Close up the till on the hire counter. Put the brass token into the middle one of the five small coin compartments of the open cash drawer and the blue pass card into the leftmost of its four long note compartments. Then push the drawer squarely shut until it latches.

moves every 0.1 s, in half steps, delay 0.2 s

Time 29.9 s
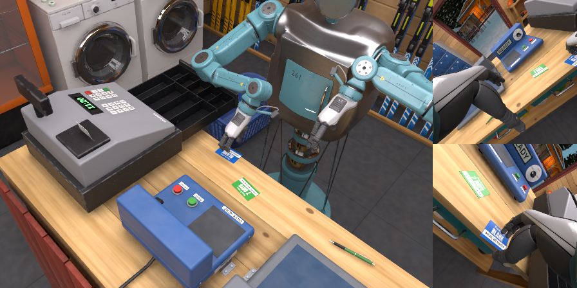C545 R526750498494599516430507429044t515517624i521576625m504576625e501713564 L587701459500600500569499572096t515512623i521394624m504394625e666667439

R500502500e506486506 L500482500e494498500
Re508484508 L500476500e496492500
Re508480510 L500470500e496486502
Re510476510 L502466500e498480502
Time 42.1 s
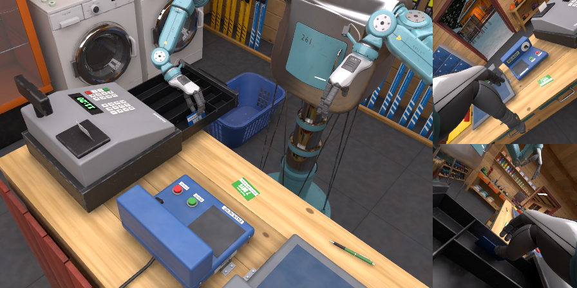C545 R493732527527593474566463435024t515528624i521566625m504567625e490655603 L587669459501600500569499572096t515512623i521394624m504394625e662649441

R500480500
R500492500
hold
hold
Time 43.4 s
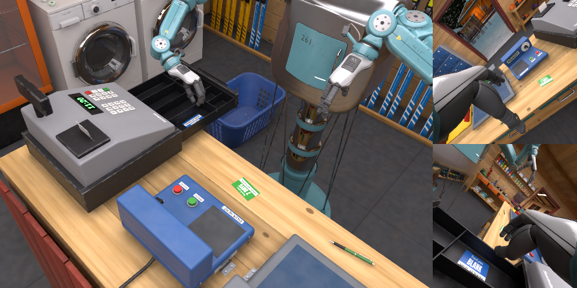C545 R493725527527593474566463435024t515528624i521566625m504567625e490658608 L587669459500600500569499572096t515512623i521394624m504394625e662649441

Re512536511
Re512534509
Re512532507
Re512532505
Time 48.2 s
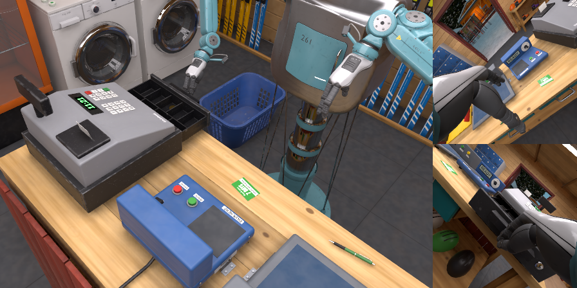C545 R482746559482593467455462419000t515541624i522551626m504548624e504657643 L588669459500600500569500572096t515512623i521394624m504394625e662649441

R437500435
R447500445
R460500458
R469500469
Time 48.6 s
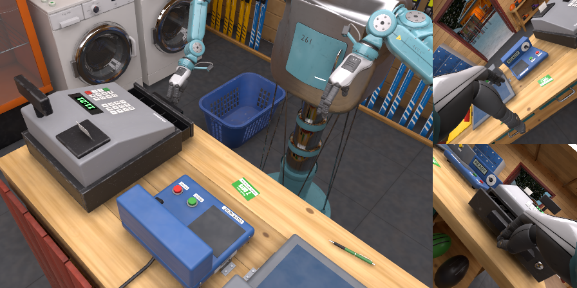C545 R469746545482593467455462419000t515541624i522551626m504548624e499662633 L587669459500600500569500572096t515512623i521394624m504394625e662649441

R479500479
R483500483
R485500485
R485500485
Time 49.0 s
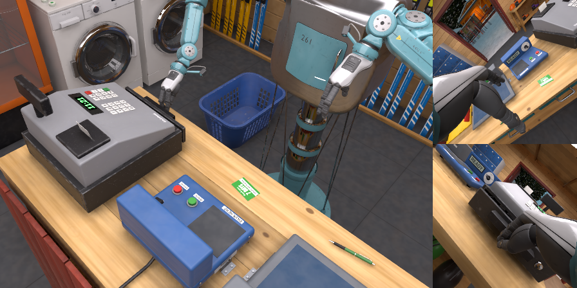C545 R464745540482593467455462419000t515541624i522551626m504549625e497663629 L587669459500600500569499572096t515512623i521394624m504394625e662649441

R487502485
R489500487
hold
Rt500503499
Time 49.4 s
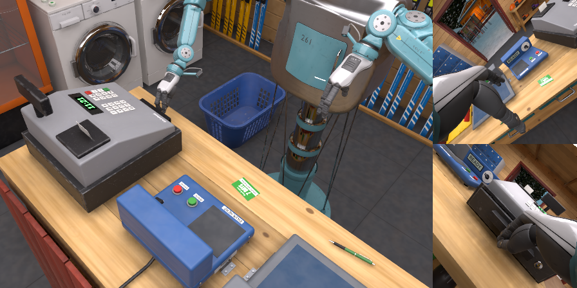C545 R461745537482593467455462419000t515541624i522551626m504548624e496664626 L587669459500600500569499572096t515512623i521394624m504394625e662649441

hold
hold
R509500512
R525498527
R544494546t500497500i500504500m500506501
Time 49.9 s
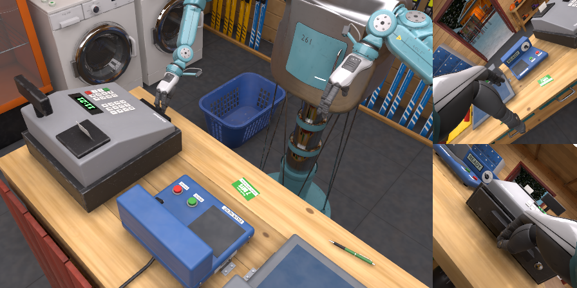C545 R461745538481592467455462419000t515541624i522551626m504549625e497664627 L587669459501600500569499572096t515512623i521394624m504394625e662649441

R553482555t500486500i500514501m500513501
R555470559t500479500i501520500m500522500
R553460555i500518500m500517500
R550454552i499511499m500512500
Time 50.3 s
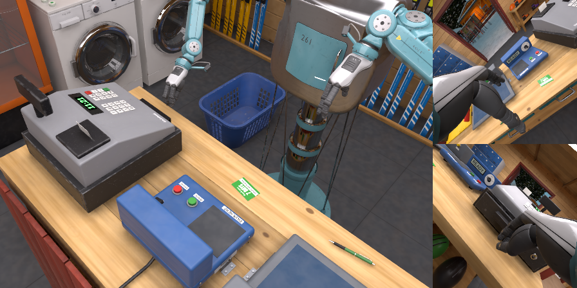C545 R472742548481592467455462419019t515529624i522563626m504562626e500659637 L587669459501600500569499572096t515512623i521394624m504394625e662649441

R548454548
R538462540
R527474527i500501500
R513486515
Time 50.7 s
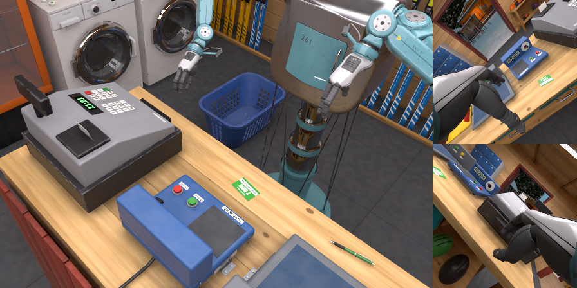C545 R482732559481593467455462419039t515520624i521574625m504574626e507650649 L588669459501600500569499572096t515512623i521394624m504394625e662649441

hold
hold
hold
hold
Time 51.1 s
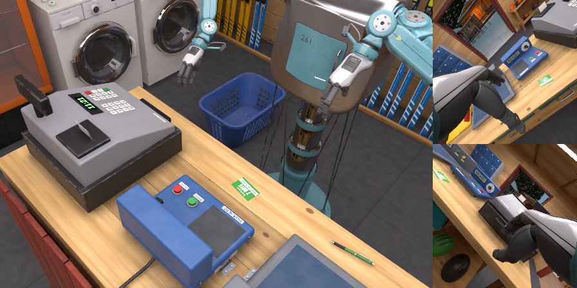C545 R483731561482593467455462419040t515519624i521574625m504574626e509648651 L587669459501600500569499572096t515512623i521394624m504394625e662649441

hold
hold
hold
hold
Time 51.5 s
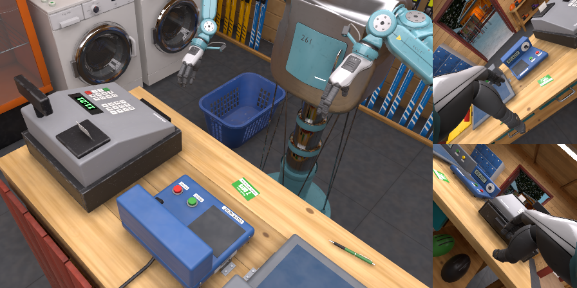C545 R483731560482593467455462419040t515519624i521574625m504574626e509648651 L587669459501600500569499572096t515512623i521394624m504394625e662649441

hold
hold
hold
hold
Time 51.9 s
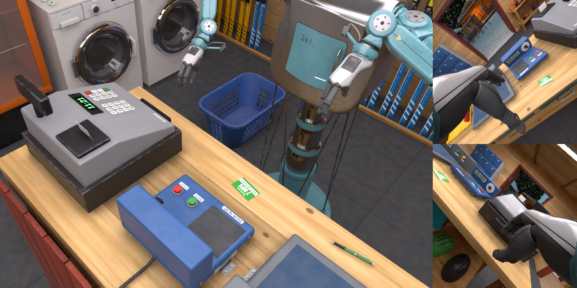C545 R483731560482593467455462419040t515519624i521574625m504574626e509648651 L587669459501600500569499572096t515512623i521394624m504394625e662649441

done
